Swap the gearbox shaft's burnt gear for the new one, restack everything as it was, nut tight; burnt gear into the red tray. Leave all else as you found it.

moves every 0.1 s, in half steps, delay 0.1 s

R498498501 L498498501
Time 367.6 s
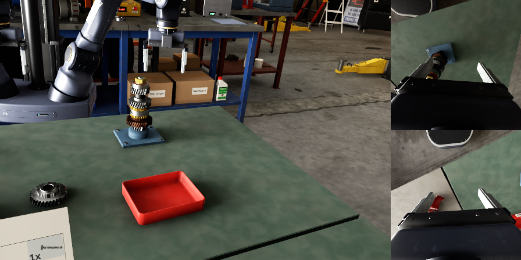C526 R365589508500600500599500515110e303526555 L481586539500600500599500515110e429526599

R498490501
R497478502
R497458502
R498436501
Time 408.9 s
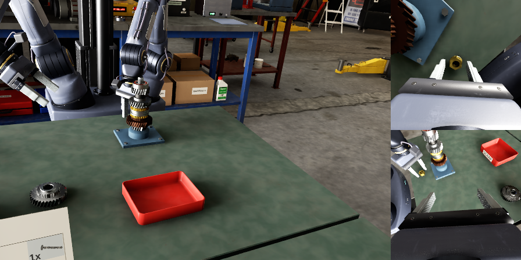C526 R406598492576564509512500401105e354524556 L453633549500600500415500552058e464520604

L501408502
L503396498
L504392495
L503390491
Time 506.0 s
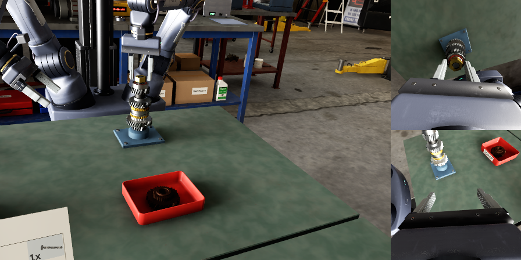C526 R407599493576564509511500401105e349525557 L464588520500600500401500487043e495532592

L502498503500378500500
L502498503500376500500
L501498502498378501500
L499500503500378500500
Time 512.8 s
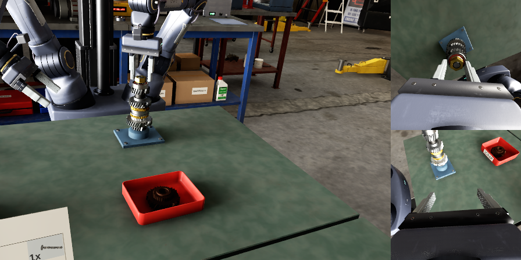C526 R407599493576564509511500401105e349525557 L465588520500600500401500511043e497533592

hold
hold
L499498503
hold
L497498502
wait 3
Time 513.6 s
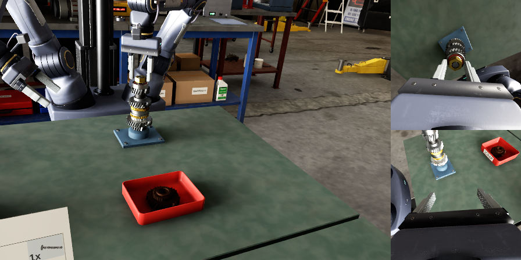C526 R407599493576564509511500401105e349525557 L464588520500600500401500511043e496533591

L502498503500450500500
L502498503500400500500
L501498502500378500500
L499500503500378500500
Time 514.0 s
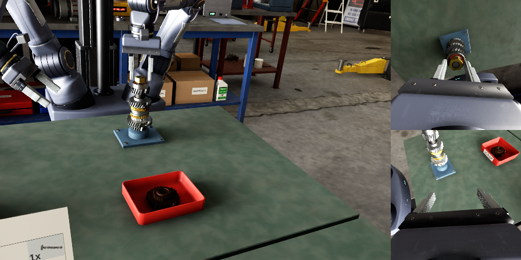C526 R407599493576564509511500401105e349525557 L464588520500600500403500477043e495531592

L499500503500376500500
L499498503499378498500
L501498502500380500500
L501498502500380500500
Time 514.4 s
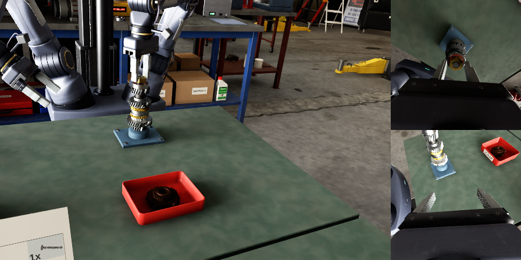C526 R407599493576564509511500401105e349525557 L464588520500600500468500405043e489528594

L501498502500376500500
L499498503500380500500
L500500504500378500500
L502500503500376500500
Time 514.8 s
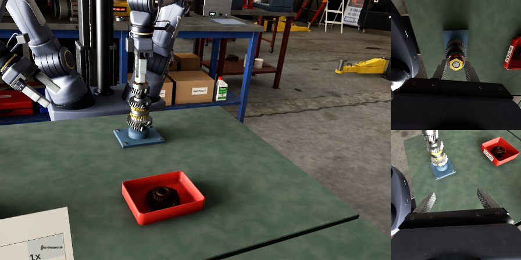C526 R407599493576564509511500401105e349525557 L464588520500600500554500416043e485526596

L501498502500378500500
L501498502500380500500
L499498503500380500500
L499498503500380500500
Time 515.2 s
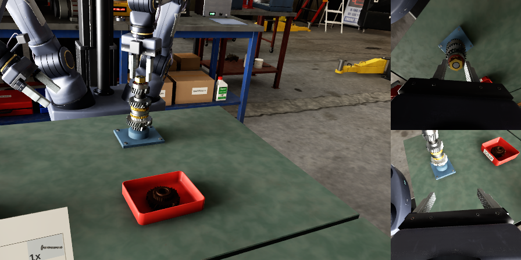C526 R407599493576564509511500401105e349525557 L464588520500600500600500491043e480525597

L499498503500378500500
L502500503500378500500
L502500503500378500500
L501500502500376500500
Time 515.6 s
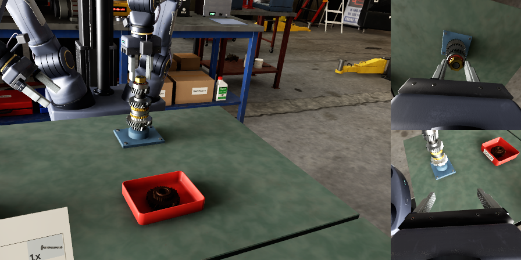C526 R407599493576564509511500401105e349525557 L464588520500600500570500572043e475523597

L499498503500378500500
L499498503500380500500
L501498502500380500500
L501500502499376498500
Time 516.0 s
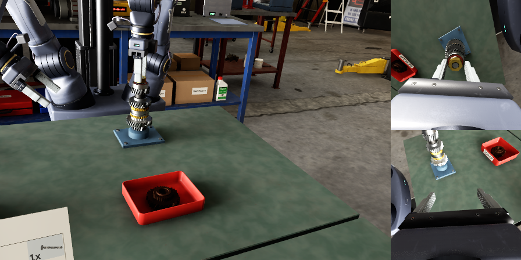C526 R407599493576564509511500401105e349525557 L464588520500600501488499599043e470523598

L501500502499378498500
L499498503500378500500
L499498503498376501500
L500498504500386500460
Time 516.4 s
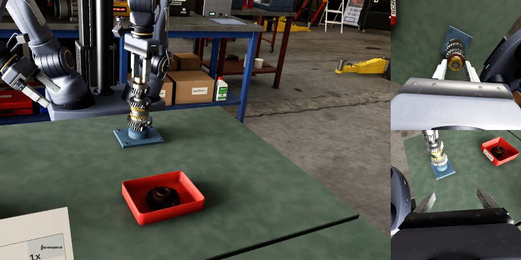C526 R407599493576564509511500401105e349525557 L464588520500600500415500552043e464522598

L502498503500428500460
L501498502500472500460
L501500502
hold
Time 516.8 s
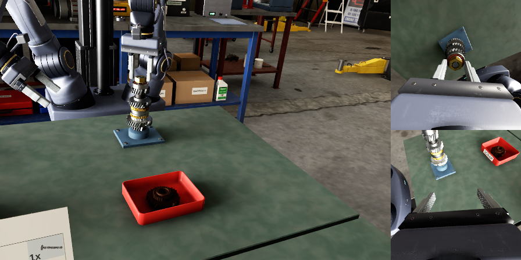C526 R407599493576564509511500401105e349525557 L464588520500600500401500511035e461522598

L499500503500502500470
hold
hold
L499500503500550500500
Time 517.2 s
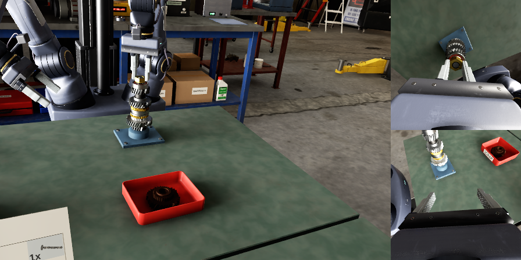C526 R407599493576564509511500401105e349525557 L464588520500600500401500511029e461522598

L499500503500600500500
L499500503500622500500
L499500503500622500500
L499500503500622500500
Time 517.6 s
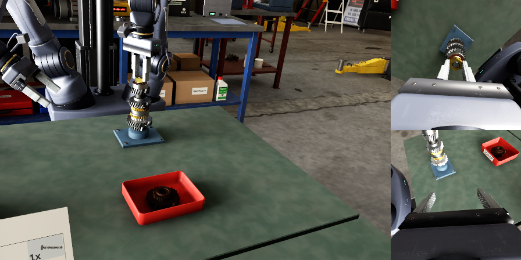C526 R407599493576564509511500401105e349525557 L464588520500600500430500571029e467522598

L499500503500624500500
L499500503500620500500
L499500503500624500500
L499500503500624500500
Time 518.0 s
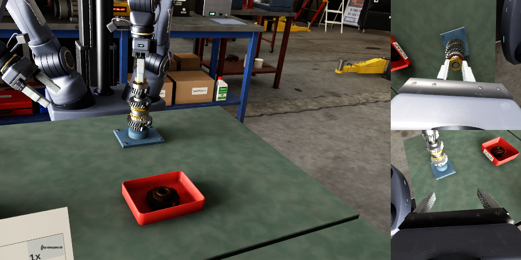C526 R407599493576564509511500401105e349525557 L464588520500600500512500599029e473523598

L499500503500624500500
L499500503501620502500
L499500503500622500500
L499500503500622500500
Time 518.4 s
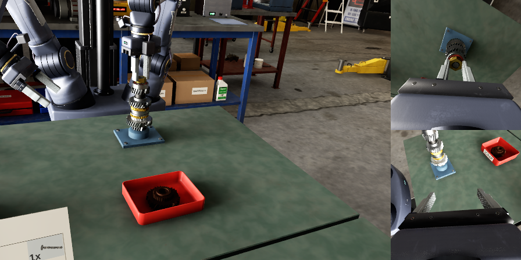C526 R407599493576564509511500401105e349525557 L464588520500600500585500552029e478524597

L499500503500622500500
L499500503500620500500
L499500503500622500500
L499500503500624500500
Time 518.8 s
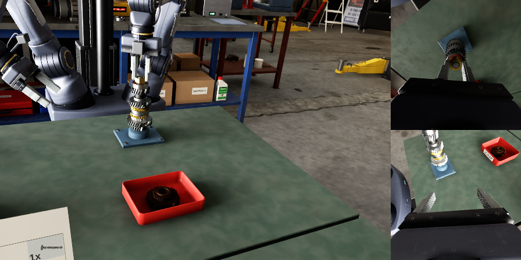C526 R407599493576564509511500401105e349525557 L464588520500600500594500466029e483525596

L499500503500622500500
L499500503500622500500
L499500503500622500500
L499500503500622500500
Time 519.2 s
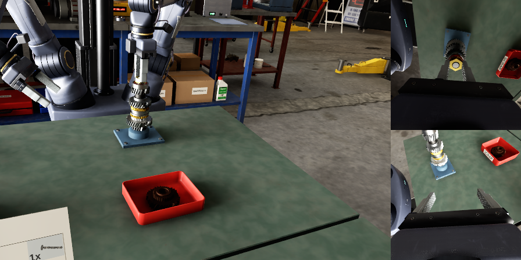C526 R407599493576564509511500401105e349525557 L464589520500600500532500405029e488527595

L499500503500624500500
L499500503500624500500e513508494
L499500503500624500500
L499500503500620500500
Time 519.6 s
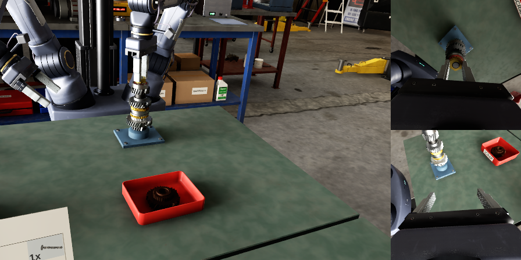C526 R407599493576564509511500401105e349525557 L464589520500600500445500416029e491529594

L499500503500620500500
L499500503500620500500
L499500503500616500514
L499500503500572500500
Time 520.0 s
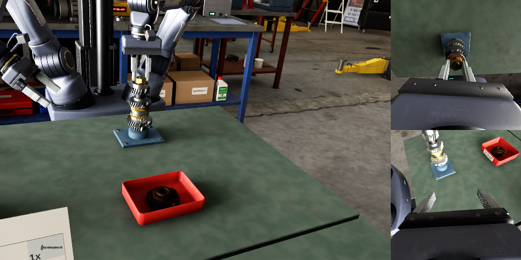C526 R407599493576564509511500401105e349525557 L464589520500600500401500489029e495532592

L499500503500528500500
hold
hold
hold
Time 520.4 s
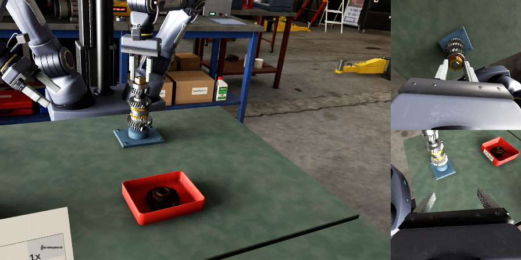C526 R407599493576564509511500401105e349525557 L464589520500600500401500511043e496532591

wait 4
L502498503
hold
hold
hold
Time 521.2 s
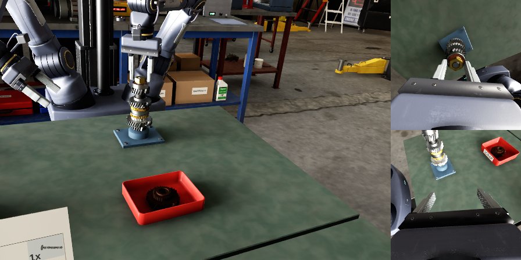C526 R407599493576564509511500401105e349525557 L464589520500600500401500511043e496532592

L501498502498450501500
L501498502498400501500
L499498503500382500500
L499500503500382500500
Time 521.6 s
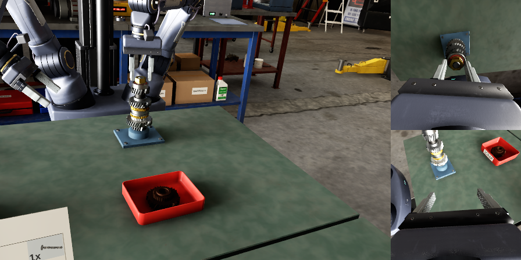C526 R407599493576564509511500401105e349525557 L465589520500600500410500455043e493530593

L499500503500378500500
L502498503500376500500
L501498502500380500500
L499498503500378500500
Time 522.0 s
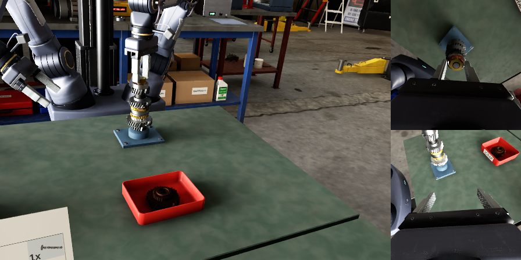C526 R407599493576564509511500401105e349525557 L465589520500600500479500402043e489528595

L499500503500378500500
L501498502500378500500
L501498502500380500500
L499498503500380500500
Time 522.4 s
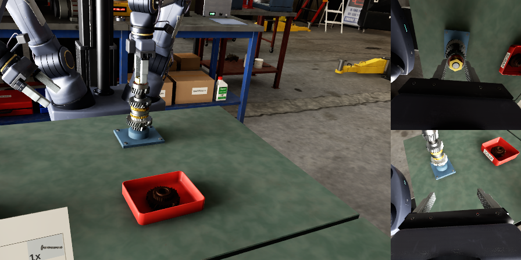C526 R407599493576564509511500401105e349525557 L464589520500600500555500416043e485526596

L500500504500378500500
L502498503500380500500
L501498502500378500500
L501498502500378500500
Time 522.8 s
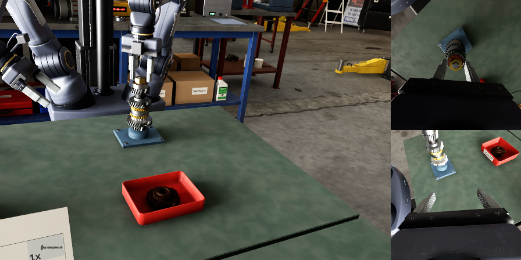C526 R407599493576564509511500401105e349525557 L465589520500600500600500500043e480524597

L499500503500376500500
L499500503500376500500
L499500503500378500500
L501498502498380501500
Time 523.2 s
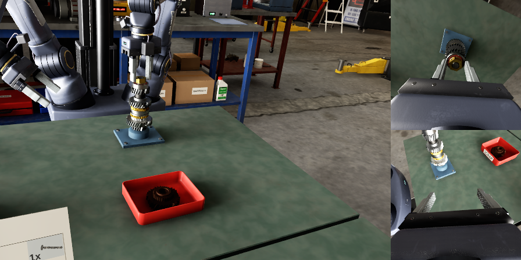C526 R407599493576564509511500401105e349525557 L464589520500600500561500579043e475523597

L501498502498378501500
L502498503500378500500
L500500504500378500500
L499500503500378500500
